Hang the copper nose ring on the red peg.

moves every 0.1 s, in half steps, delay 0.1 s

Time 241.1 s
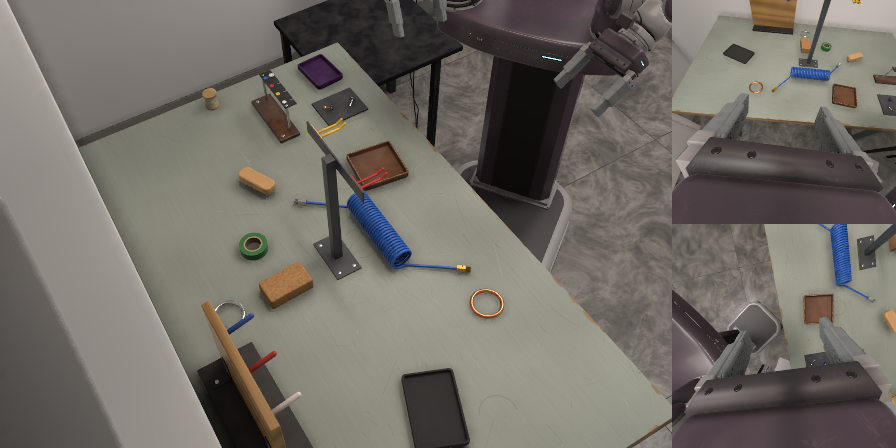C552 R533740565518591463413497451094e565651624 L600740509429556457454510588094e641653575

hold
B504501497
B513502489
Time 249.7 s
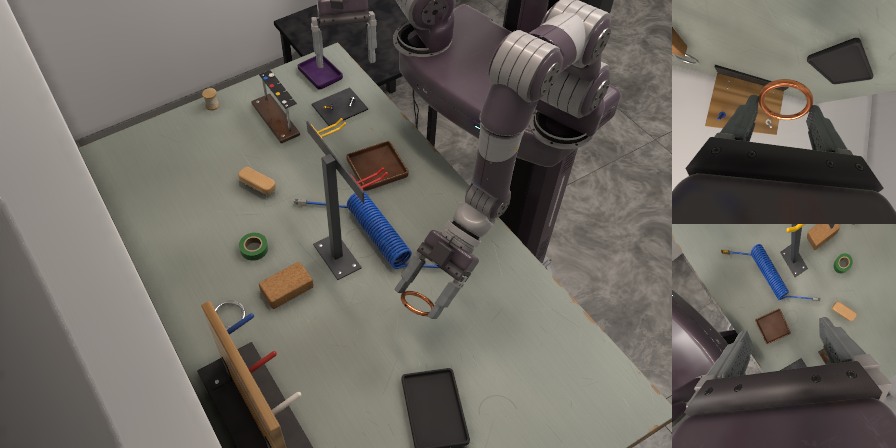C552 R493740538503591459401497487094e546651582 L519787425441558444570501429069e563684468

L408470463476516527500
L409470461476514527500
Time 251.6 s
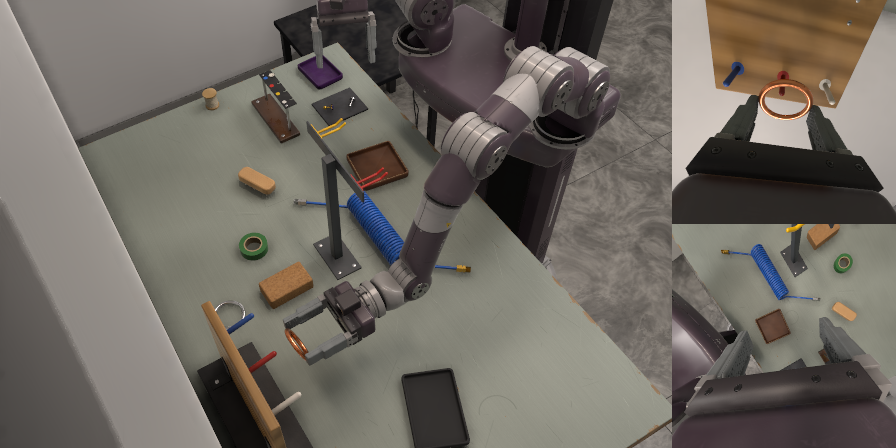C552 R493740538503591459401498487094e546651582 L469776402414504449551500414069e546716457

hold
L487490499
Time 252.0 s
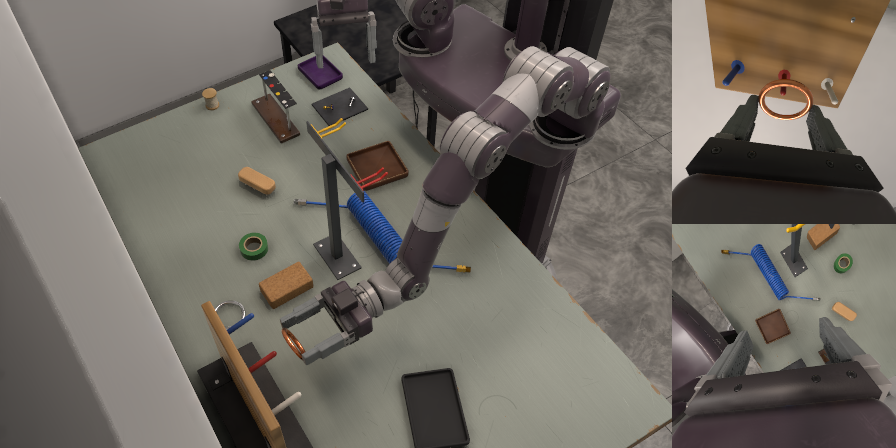C552 R493740538503591459401497487094e546651582 L466774401414503449551500414069e546716458

L456508476
L456516474
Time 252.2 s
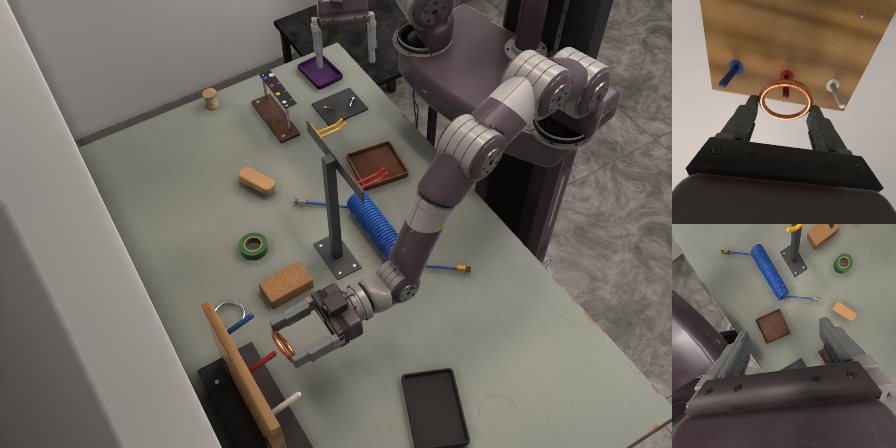C552 R493740538503591459401497487094e546651582 L462775399414503449551500414069e544718458

L462520479
L470520485
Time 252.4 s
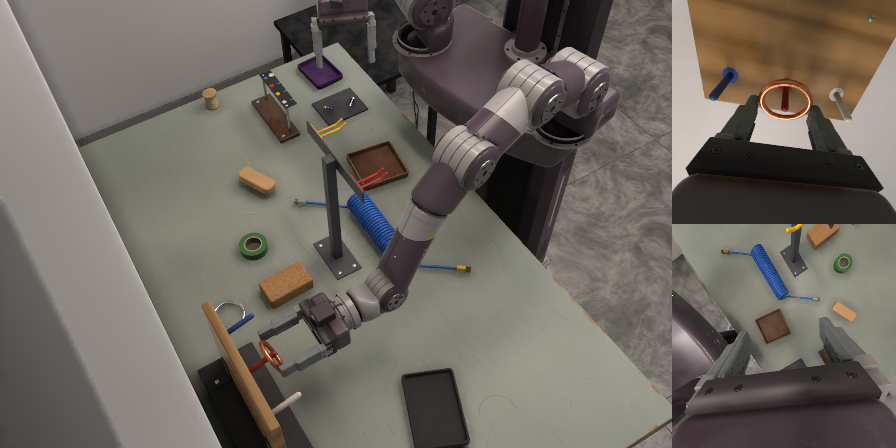C552 R493740538503591459401497487094e546651582 L457777396414503449551500414069e542723457

L482520490
L491514494
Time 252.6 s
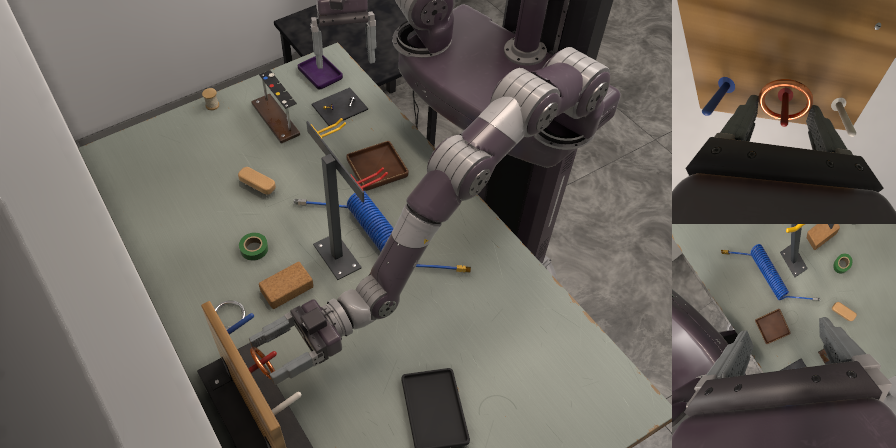C552 R493740538503591459401497487094e546651582 L453779394414503449551500414069e541729457

L499510499
L501506499
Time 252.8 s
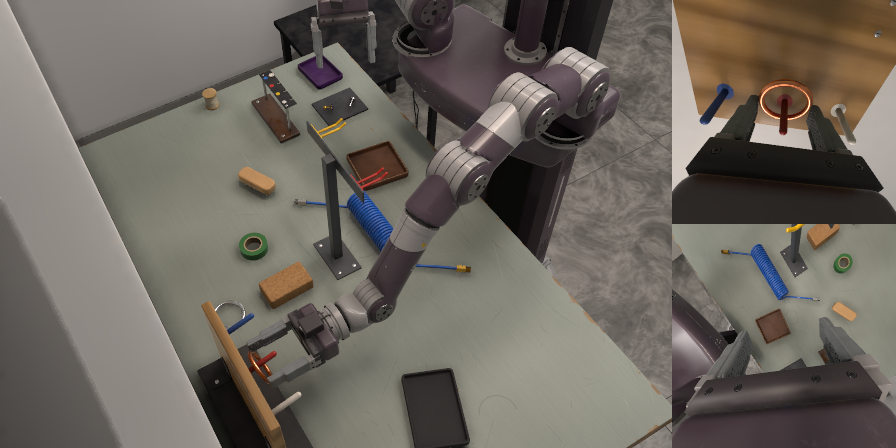C552 R493740538503591459401497487094e546651582 L452781394414503449551500414069e541732457

L503504500
hold
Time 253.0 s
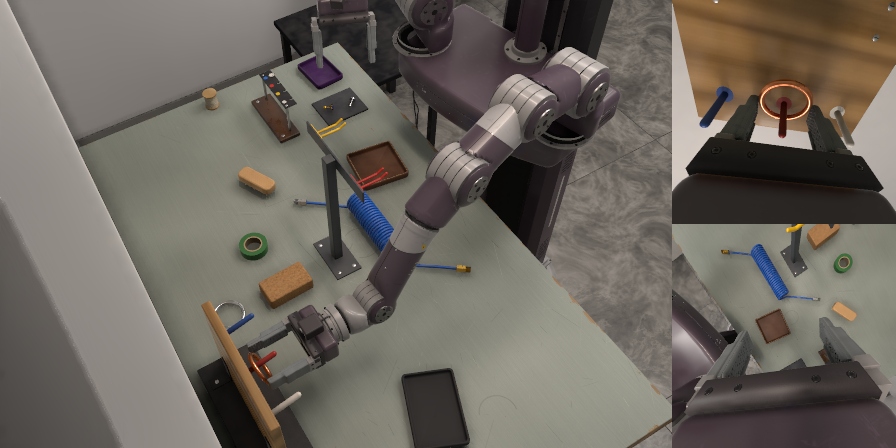C552 R493740538503591459401497487094e546651582 L452782394414504449551500414069e541733457

hold
hold
L501498501500500500525
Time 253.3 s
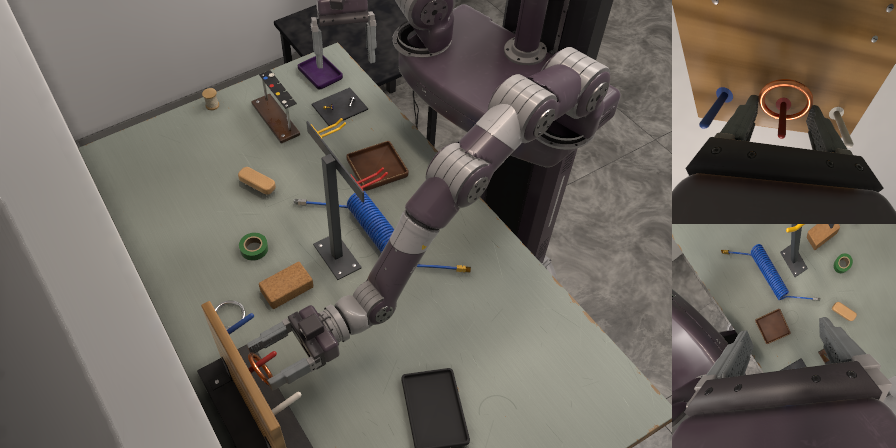C552 R493740538503591459401498487094e546651582 L452782394414504449551500414069e541733457

hold
hold
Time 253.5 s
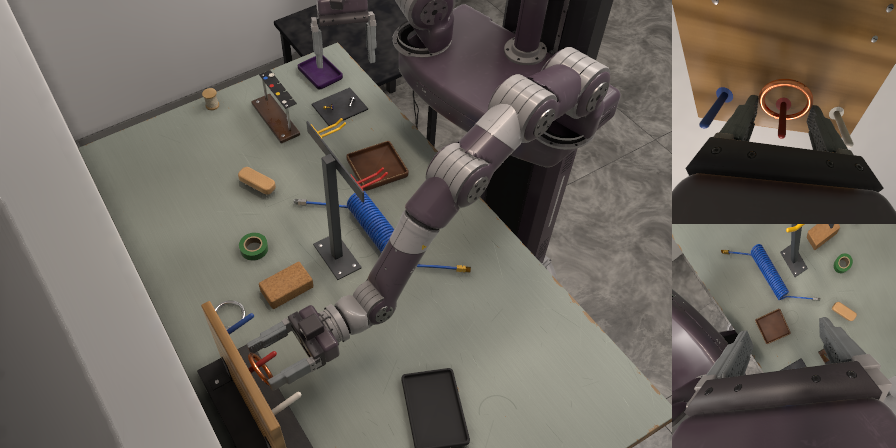C552 R493740538503591459401498487094e546651582 L452782394414504449551500414084e541733457

hold
L511496508
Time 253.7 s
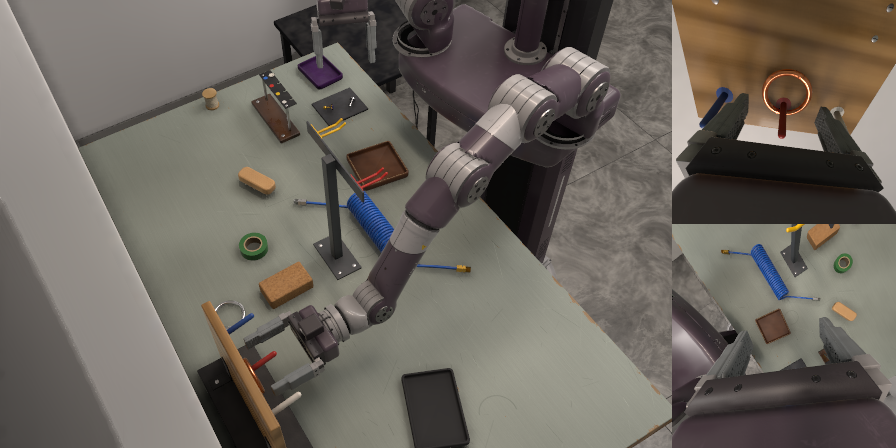C552 R493740538503591459401498487094e546651582 L452782394414504449551500414094e541733457

L530492518
L553486532
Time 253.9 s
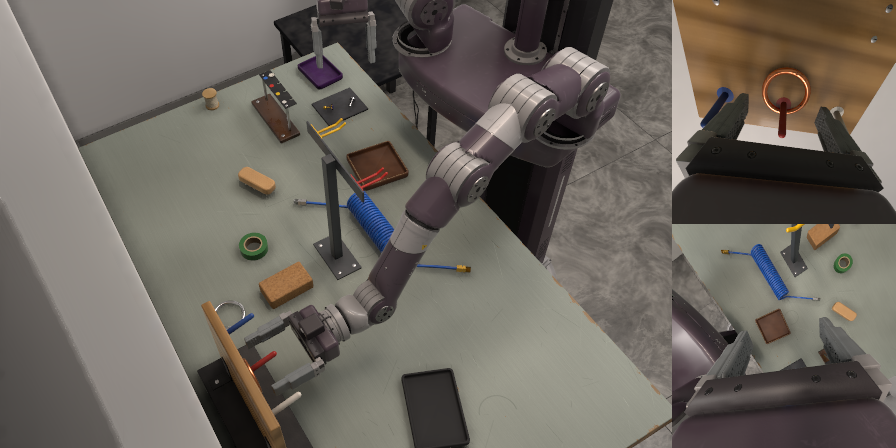C552 R493740538503591459401498487094e546651582 L453782394414504449551500414094e541732457

L574482544
L581482549
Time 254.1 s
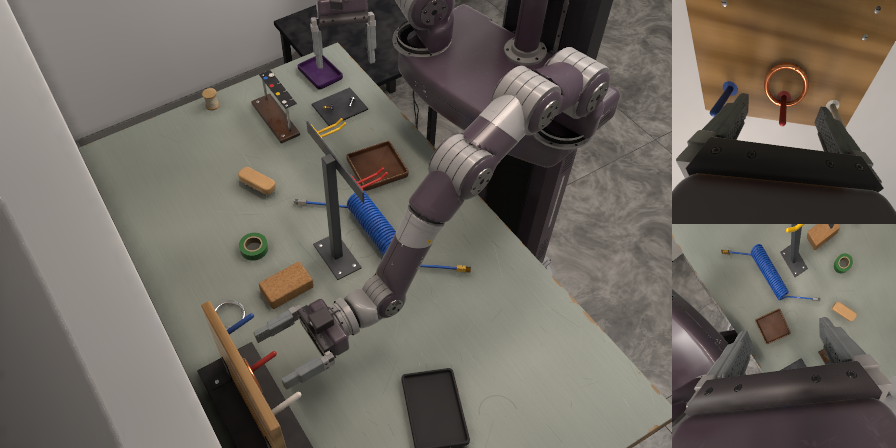C552 R493740538503591459401498486094e546651582 L459781398414504449551500414094e542726457

L574484544
L557488533
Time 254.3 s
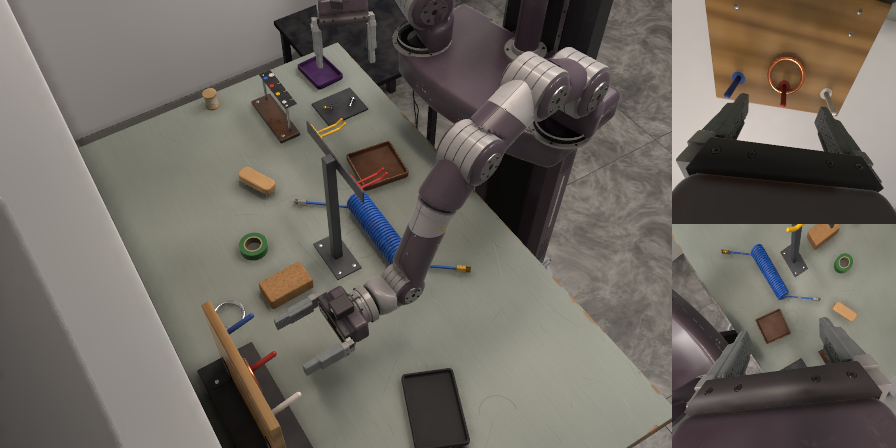C552 R493740538503591459401498486094e546651582 L468779403414504449551500414094e545719458

L538490524
L521494515
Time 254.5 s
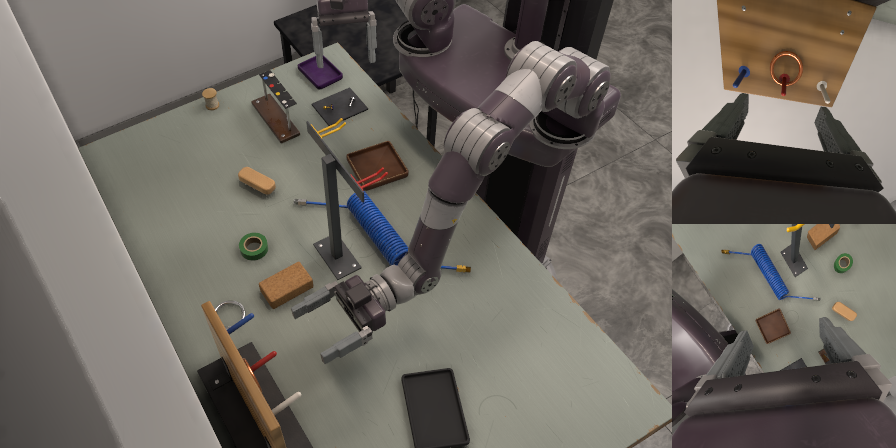C552 R493740538503591459401498487094e546651582 L474778407414504449551500414094e548715458

hold
L503498503
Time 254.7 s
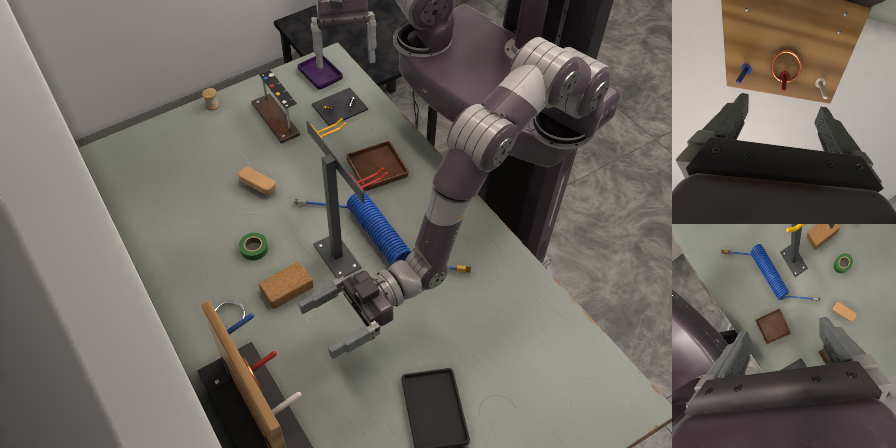C552 R493740538503591459401498487094e546651582 L477777408414504449551500414094e548713459

hold
hold
